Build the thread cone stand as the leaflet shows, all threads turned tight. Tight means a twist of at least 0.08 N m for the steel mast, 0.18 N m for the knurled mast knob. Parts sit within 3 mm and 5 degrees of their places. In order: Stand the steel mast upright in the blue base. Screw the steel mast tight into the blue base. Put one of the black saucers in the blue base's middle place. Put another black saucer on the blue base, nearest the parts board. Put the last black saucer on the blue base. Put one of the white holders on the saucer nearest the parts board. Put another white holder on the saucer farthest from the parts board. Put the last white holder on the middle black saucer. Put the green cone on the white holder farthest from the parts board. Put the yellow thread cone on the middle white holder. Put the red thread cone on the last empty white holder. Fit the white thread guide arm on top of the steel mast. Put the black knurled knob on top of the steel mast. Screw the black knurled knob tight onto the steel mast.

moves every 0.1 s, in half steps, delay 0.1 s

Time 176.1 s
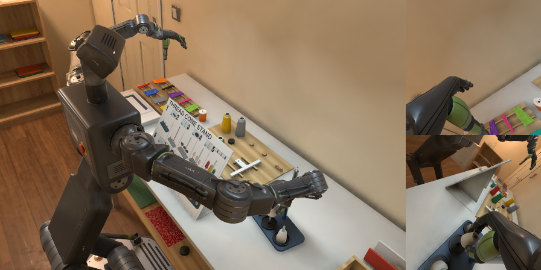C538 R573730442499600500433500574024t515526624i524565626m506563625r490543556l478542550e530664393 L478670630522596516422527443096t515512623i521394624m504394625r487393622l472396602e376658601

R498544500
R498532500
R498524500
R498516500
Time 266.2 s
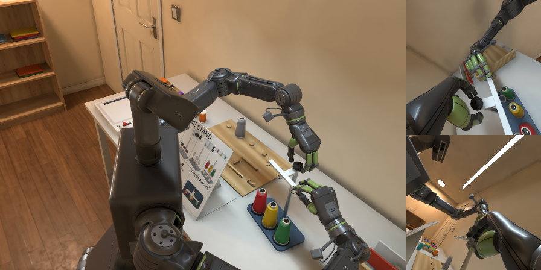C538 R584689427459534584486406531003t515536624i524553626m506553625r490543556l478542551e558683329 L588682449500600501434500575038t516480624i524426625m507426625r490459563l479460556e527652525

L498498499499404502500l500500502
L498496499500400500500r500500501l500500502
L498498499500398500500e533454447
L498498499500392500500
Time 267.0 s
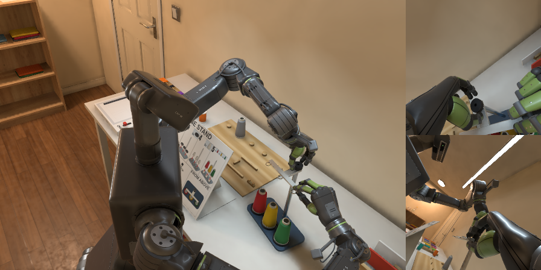C538 R584689427459534584486406531003t515536624i524553626m506553625r490543556l478542551e558683330 L588682449500600500423500436038t515480624i524427625m507427625r490460566l478461560e536634506

L494498501502386501500e509432388
L494496501502386501500e514464398
L496496499502394501500t500495500i500505500m500504500e517492416
L497500500500410500500
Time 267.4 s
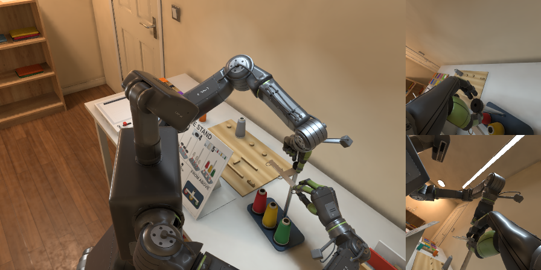C538 R584689427459534584486406531003t515536624i524553626m506553625r490543556l478542551e558683330 L587682449500600500498500400037t515480624i524427625m507427625r490460566l478461560e539621484

L496500499500432500500i500505500m500504500e515512460
Rt501511497i497490496 L496498502500464500500t500501500i500505500m500504500
L496496502500490500500t500501500i500505500m500504500
Li500505500m500504500
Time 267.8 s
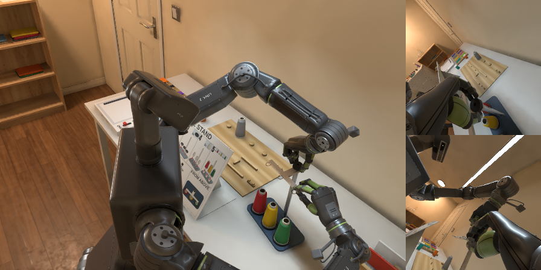C538 R585689427459534584486406531003t515536624i524553626m506553625r490543556l478542551e558683330 L588682449500600500537500407029t515476624i524433625m507432625r490460566l478461560e541622475

Li500505500m500504500
Li500501500m500504500
Lm500504501
Lt500498500i499502499m499500500
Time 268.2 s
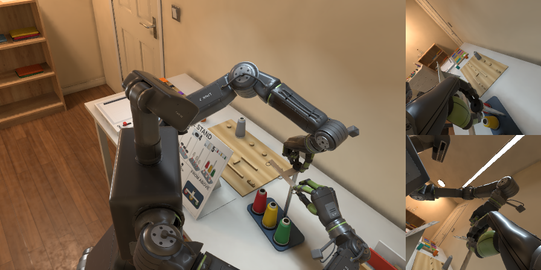C538 R584689427459534584486406531003t515536625i523554626m506553625r490543556l478542551e558683330 L587682449500600500538500407026t515478624i524437626m507438626r490460566l478461560e541622475

Lt500492499i499505499m499502499r500500499l500500499
Lt501487497i499507498m500504497r500500497l501500497
L497498500500510500500i499507498m500505498e497494495
L497498500500536500500i499507498r500500497l501499497e487480503
L499498502498564499500t501490498r500500497
L499498502498590499500i499508498r500500497l500500498
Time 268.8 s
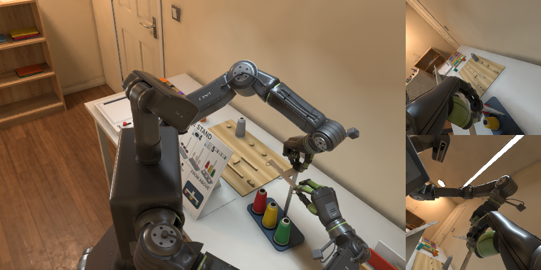C538 R584689427459534584486406531003t515536625i523554626m506553625r490543556l478542551e558683330 L587682449499600500526500404022t515475624i524437626m506438625r490460563l479460556e540620475

L499498502500606497500t500490498r500500497l500500498e467478559
L500498500500614497500
L500498500500614500500r500499497l500499498
L500498500500614500500
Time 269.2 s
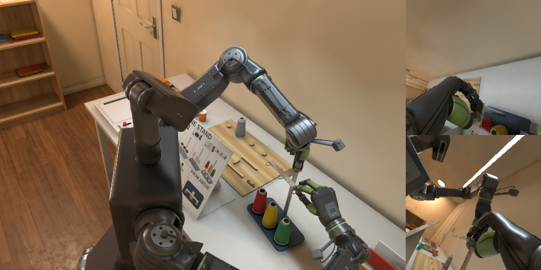C538 R584689427459534584486406531003t515536625i523554626m506553625r490543556l478542551e558683330 L588682449500600500464500407022t516476624i524438626m506439625r490460560l479460554e533615488

L498498499498614499500
L498498499498614499500r499499499l500499498
L497498497500610500500t500489498e466552589
L496498499500602500500t500487497r500499499
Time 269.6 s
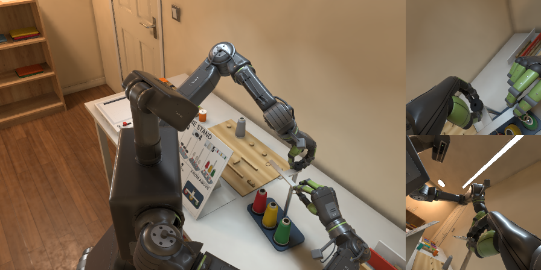C538 R584689427459534584486406531003t515536625i523554626m506553625r490543556l478542551e558683330 L588682449500600500403500477022t515476624i524438626m506439625r490459557l478459552e526622510

L496498499500596500500t500486497i498509497m500505498r500499499
L496498499498592499500t500485496i498510496m500506497
L497498500498588499500r500499499e508566528
L497496500500588500500e527584514
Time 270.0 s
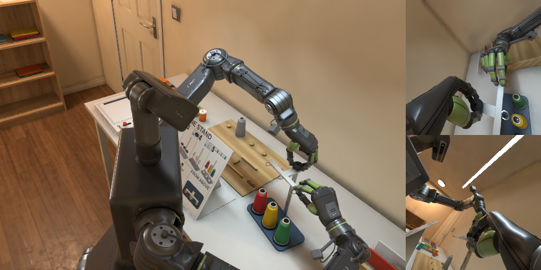C538 R585689427459534584486406531003t515536625i523554626m506553625r490543556l478542551e558683329 L588682448500600501409500541022t515475624i524437626m506438625r490458556l478458551e521634523

L496496499502594501500e548604495
L496498502499598502500e556594476
L496498502497590503500t499487497i498511497
L493496502499578502500
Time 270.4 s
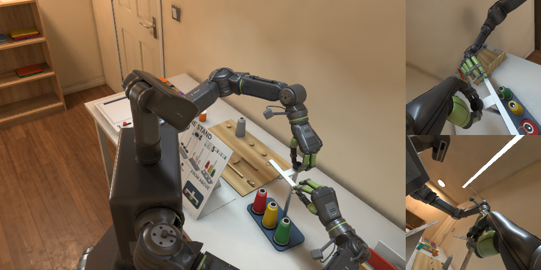C538 R584689427459534584486406531003t515536625i523554626m506553625r490543556l478542551e558683330 L588682448501600501455500589022t516474624i524437625m506438625r490457556l478458551e529653523

L493496502500552503500
L496498502500522503500
hold
hold
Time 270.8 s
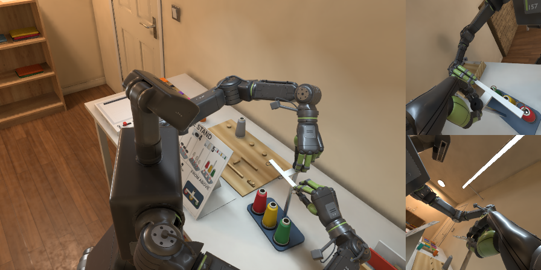C538 R584689427459534584486406531003t515536625i523554626m506553625r490543556l478542551e558683330 L588682448501600499500501600022t516474624i524436626m506437625r490457556l478458551e535656517

L496498502500498503500t499493498i499508498m500505498
L496498502500496503500t500499500i500501500m500501500
L497498503502494501500t500502500i500498500m500498500
L496498502502488501500t500504500i500496500m500496500
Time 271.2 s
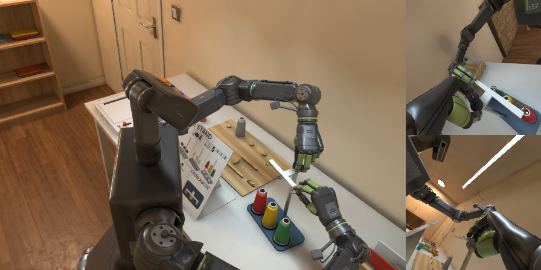C538 R584689427459534584486406531003t515536625i523554626m506553625r490543556l478542551e558683330 L588682448501600499500501600023t515474624i524436626m506437625r490457556l478458551e535657518

L497498500500464503500t500507500i500491499m500492499r500501501l500501501
L497498500500440503500t500503500i499492499m500491499r500501502
L497498500500422503500i500496499m500495500r500501505l501502505e466472529
L497498500502410501500r500501504l501501504e464456525
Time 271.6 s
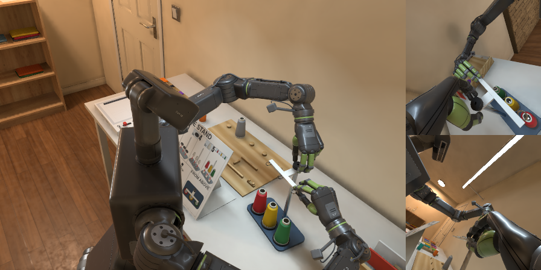C538 R584689427459534584486406531003t515536625i523554626m506553625r490543556l478542551e558683330 L588682448501600500474500597037t515480624i524427625m506428625r490458557l478459551e531655521

L498498499500404500500i500501500r500501506l501501506
L498496499498404499500r500501505
L498498499499404502500r500501504l500501503e501458486
L498498499499402502500l500500502
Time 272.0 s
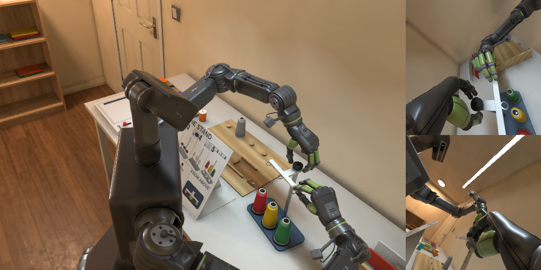C538 R584689427459534584486406531003t515536625i523554626m506553625r490543556l478542551e558683330 L588682449500600500424500565037t515479624i524427625m506427625r490459563l479461557e525647525

L498498499500398500500l500500501
Rt499511496 L500498500500392500500e539452436
L497498500500388500500e543446419
L497498500502388501500e543448406
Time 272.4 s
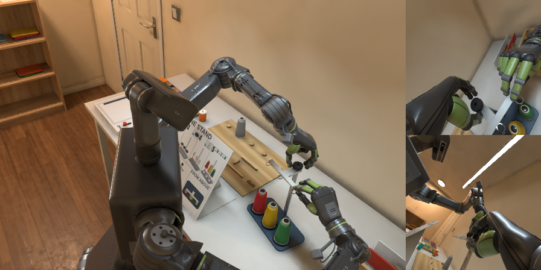C538 R584689427459534584486406531003t515536625i523553626m506553624r490543556l478542551e558683330 L588682449500600500401500486037t515479624i524427625m506427625r490460565l479461559e530637516

L496498499502388501500e540456401
L496500499500386503500e526446392
L494500501500386503500e514440388
L494496501502388501500e517468400
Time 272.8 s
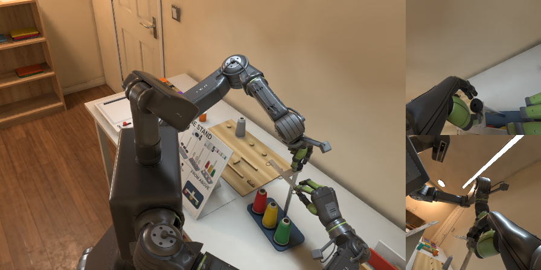C538 R584689427459534584486406531003t514536624i523553626m506553624r490543556l478542551e558683330 L588683449500600500444500417037t515479624i524427625m506427625r490460565l479461559e537625495

L494496498502392501500t500496500i500504500m500504500e520492413
L496500499500408500500
L497498500500430500500t500496500i500504500m500504500e516514459
L496500502499462502500t500496500i500504500m500504500
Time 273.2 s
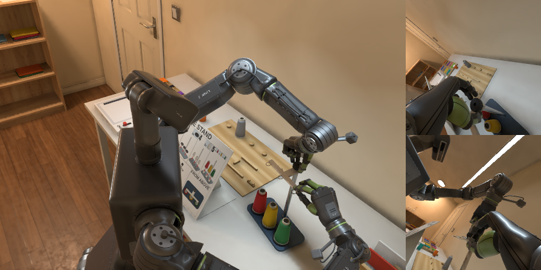C538 R584689427459534584486406531003t514536624i523553626m506553624r490543556l478542551e558683330 L588682449500600500512500401033t515477624i524429625m506429625r490460565l479461559e540621477

L496498502500488500500t500501500i500504500m500504500
Li500504500m500504500
Li500504500m500504500
Li500504500m500505500
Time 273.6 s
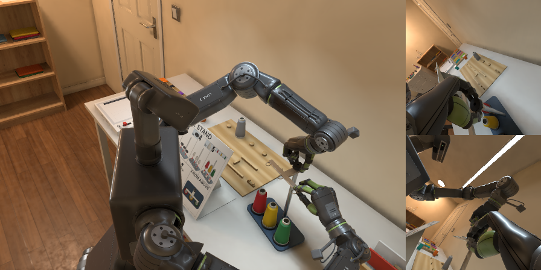C538 R584689427459534584486406531003t514536624i523553626m506553625r490543556l478542551e558683329 L588682449500600500536500407027t515476624i524434625m506434625r490460565l479461559e541622475

Lt500498500i500501500m500501500
Lt500493499i499502499m500502499r500500499l500500499
Lt501487497i499504498m500504497r500500497l500500497
Lt501486497i499506498m500506497l501500497
L497498500500506500500r500500497
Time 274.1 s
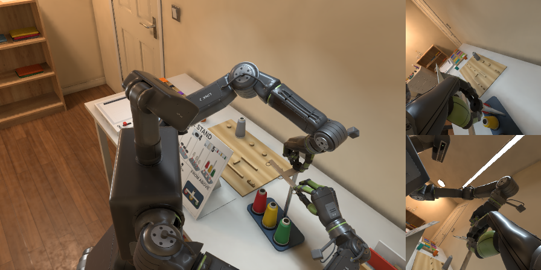C538 R584689426459534584486406531003t514536624i523553626m506553624r490543556l478542551e558683330 L588682449500600500535500406023t516475624i523436625m506436625r490460563l479461557e542622475

L497498503500532500500i499507498m499507498r500500497l501499498
L497498503498562499500t500488497l501500498
L499498502498588499500r500500497l500500498
L499498502498606499500t499487497l500500498e469478560
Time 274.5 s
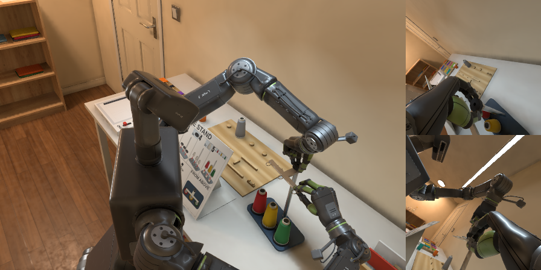C538 R584689426459534584486406531003t514536624i523553626m506553624r490543556l478542551e558683330 L588683449500600500504500400022t517474624i523437625m506437625r491460560l479460555e540620478

L499498502498614499500
L500496500501614498500t498487497r499499498l500499498
L500496500501614498500e462512593
L500496500498614499500
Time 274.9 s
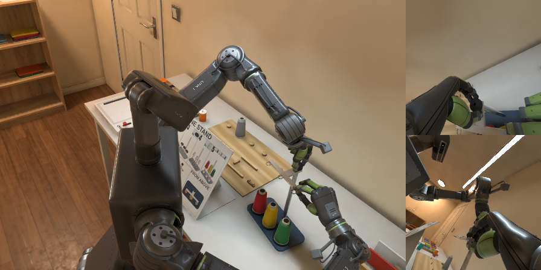C538 R584689427459534584486406531003t514535624i523553626m506553624r490543556l478542551e558683330 L588683449500600500428500431022t516474624i523437625m505437625r490460558l479460552e533618494

L499496502498614499500r500499499l500499499e460540599
L499496502498612499500t498485496i499507498
L498496499500604500500r500498499l500499499
L497496500500596500500
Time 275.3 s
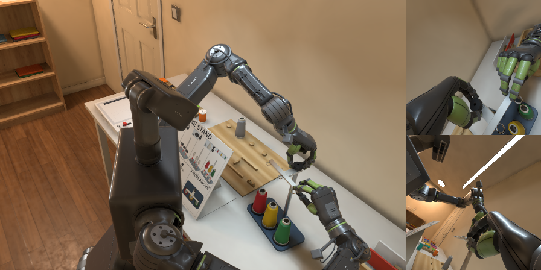C538 R584689427459534584486406531003t514535624i523553626m506553624r490543556l478542551e558683330 L588683448500600500400500508022t516474624i523437625m505437625r490459557l478459551e524626515

L499496502498590499500e490550538
L500496500498588499500e505560525
L498496499500590500500e527588514
L499496502499594502500e547606497
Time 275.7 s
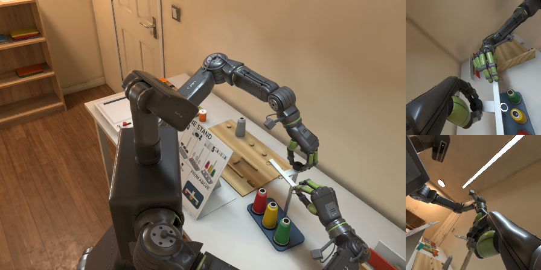C538 R584689427459534584486406531003t514535624i523553626m506553624r490543556l478542551e558683330 L588683448501600501427500568022t516474624i523437625m505437625r490458556l478458551e522637524

L499498502499600502500
L497498500499594502500
L496496499499580502500t496487496m501508497
L496496499499552502500
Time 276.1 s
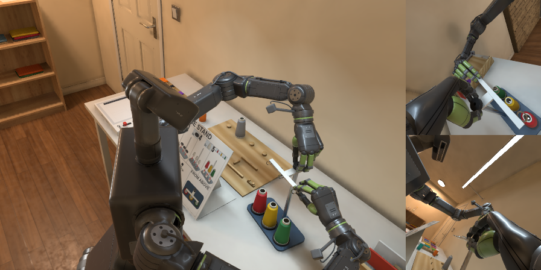C538 R585689427459534584486406531003t514535624i523553626m506553624r490543556l478542551e558683330 L588682448501600500480500598022t517474624i523436625m505437625r490458556l478458551e531653521

hold
hold
L496496502t497489497i499507498m499507497
L497498503500496503500t499495499i500503499m500503499
L499498502500494503500t500501500i500499500m500499500
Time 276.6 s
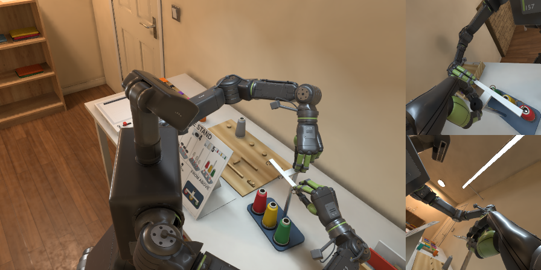C538 R584689427459534584486406531003t514535624i523553626m506553624r490543556l478542551e558683330 L588682448502600500503500600022t516474624i524436625m506436626r490458556l478458551e535655517

L497496500500488503500t500503500i500497500m500498500
L497498500500464503500t500505500i499496500m500496500
L497498500500440503500t499506500i499493500m500492499r500500503l500501503
L497498500500422503500t499503500i500494500r500501504
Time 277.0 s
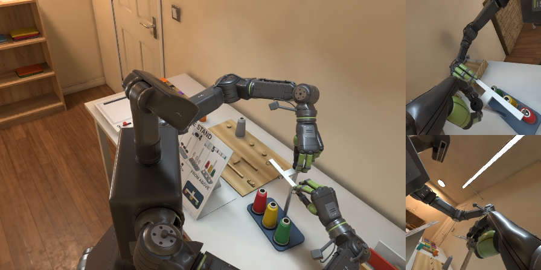C538 R584689427459534584486406531003t514535624i523553626m506553624r490543556l478542551e558683330 L588682448501600500494500600027t516476624i524433625m506433626r490458556l478458551e533655519

L497498500500410500500m500497500r500503504l501502506e463462526
L497498500500408500500i500499500r500501505l500501503
L497496500499408502500i500501500r500501505l500500503
L498498499499408502500i500501500r500500504l500500502
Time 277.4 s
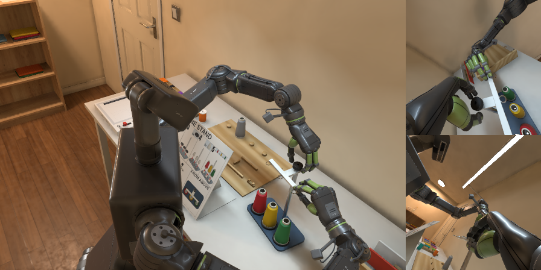C538 R584689427459534584486406531003t514535624i523553626m506553624r490543556l478542551e558683329 L588682449500600501432500574038t515480624i524426625m506427625r490460561l478460556e525648525

L500498497500404500500e512454473
L498498499500402500500
L500498500500396500500r500500501l501500501
L497498500500390500500e545452423
